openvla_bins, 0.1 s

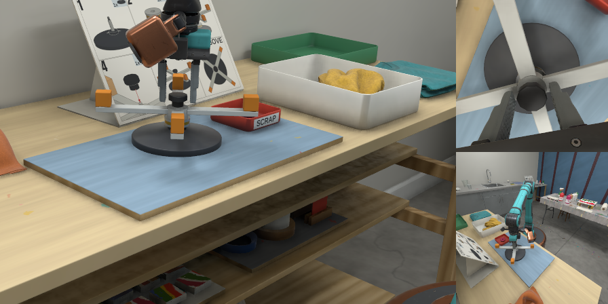R -92 -105 1327, -5 94 35, 100 4 3, 45. Camera 466, 5 -94 -34

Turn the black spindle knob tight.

128 128 128 128 128 128 52
